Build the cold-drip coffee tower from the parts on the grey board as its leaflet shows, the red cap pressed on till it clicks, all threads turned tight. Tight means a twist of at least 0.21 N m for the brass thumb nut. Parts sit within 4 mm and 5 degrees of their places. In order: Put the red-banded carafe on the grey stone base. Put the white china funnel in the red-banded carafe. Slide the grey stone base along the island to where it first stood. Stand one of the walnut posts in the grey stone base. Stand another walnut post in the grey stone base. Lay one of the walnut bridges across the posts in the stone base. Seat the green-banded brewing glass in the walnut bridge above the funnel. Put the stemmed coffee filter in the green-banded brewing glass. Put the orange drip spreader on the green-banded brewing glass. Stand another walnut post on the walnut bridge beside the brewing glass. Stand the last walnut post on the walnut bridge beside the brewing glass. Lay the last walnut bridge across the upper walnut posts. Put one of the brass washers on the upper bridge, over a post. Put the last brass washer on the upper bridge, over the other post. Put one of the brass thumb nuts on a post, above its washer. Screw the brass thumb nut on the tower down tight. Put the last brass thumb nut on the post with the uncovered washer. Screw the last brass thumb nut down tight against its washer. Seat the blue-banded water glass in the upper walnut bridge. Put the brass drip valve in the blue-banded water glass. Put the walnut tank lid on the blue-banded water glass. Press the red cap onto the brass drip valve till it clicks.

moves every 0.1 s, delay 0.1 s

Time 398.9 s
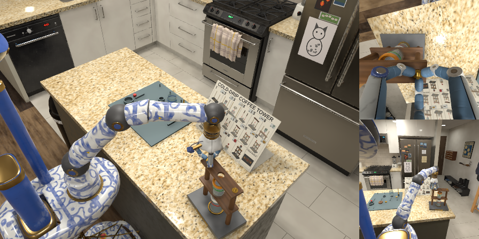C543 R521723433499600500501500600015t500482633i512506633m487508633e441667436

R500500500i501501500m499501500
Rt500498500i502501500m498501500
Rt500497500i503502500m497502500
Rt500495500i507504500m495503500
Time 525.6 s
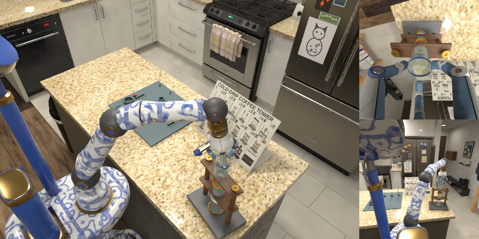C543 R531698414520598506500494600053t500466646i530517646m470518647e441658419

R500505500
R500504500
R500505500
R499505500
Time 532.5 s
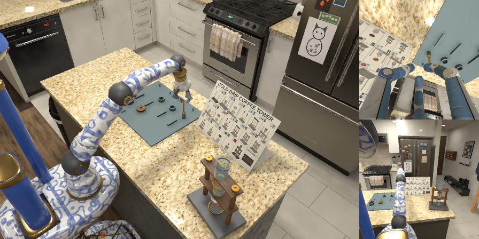C543 R501736549516597516440497580023t500480647i517510646m483510646e434675478

R495516541
R497514526501498499500
R499508512
hold
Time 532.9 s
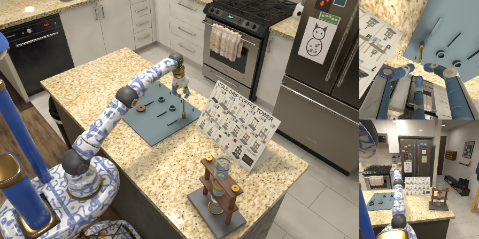C543 R499742564516597517437497577024t500480647i517510646m483510646e437689491

R500499500501500500500
hold
hold
hold
hold
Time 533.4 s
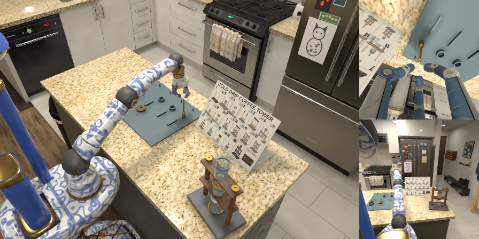C543 R499742565516597518436496577024t500480647i517510646m483510646e437690492

R500500500
R500501500
R501508500
R502516499
R502520499
R501520500
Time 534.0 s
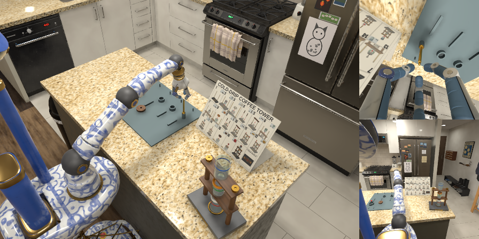C543 R500746565516597518436496577024t500480647i517510646m483510646e438690492

R500518500
R500516500t500503500i498499500m502499500
R500510499t500506500i496498500m504498500
hold
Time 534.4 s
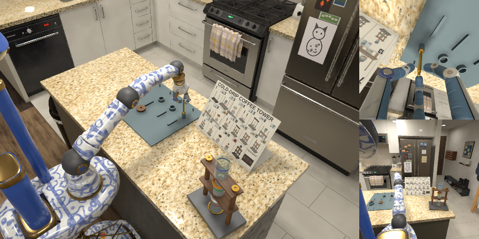C543 R500753565516597518436496577023t500481647i517510646m483510647e438690491

R500500500t500506500i496498500m504498500
Rt500506500i496498500m504498500
Rt500506500i496498500m504498500
Rt500506500i496497500m504497500
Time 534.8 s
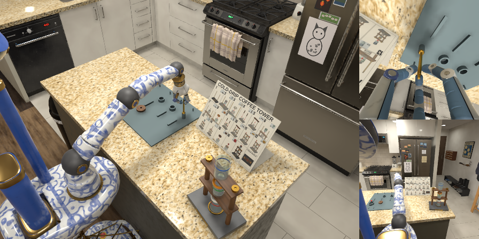C543 R500754565516597518436496577011t500488647i513507647m487507647e438690491

Rt500506500i496497500m504497500
Rt500503498i497498498m503498498
R500499500t500506496i492495495m508496495
R500493500t500509493i487492491m513493491
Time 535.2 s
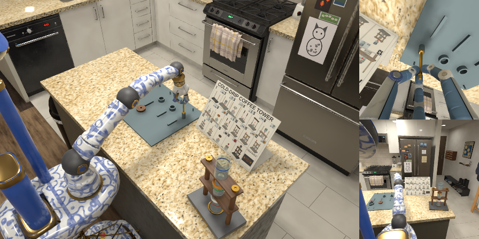C543 R500754565516597518436496577006t500492648i511506648m489506648e438690491

R500484500t500511494i486492491m514493491
R500479500
R500478500t500509495
R500479500
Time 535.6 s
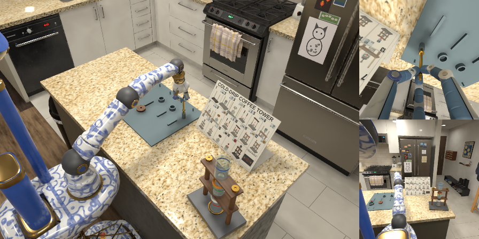C543 R500750565516597518436496577003t500493646i510506646m490505646e438690491

R500482500
R500489500
hold
hold
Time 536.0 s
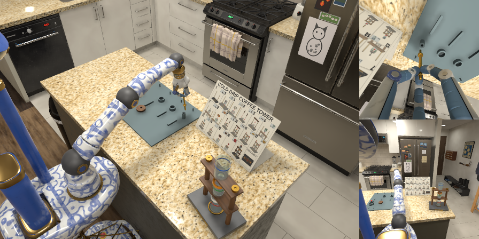C543 R500742565516597518437496577003t500493646i510506646m491505646e438691492

hold
hold
hold
hold
R501495491500501500500
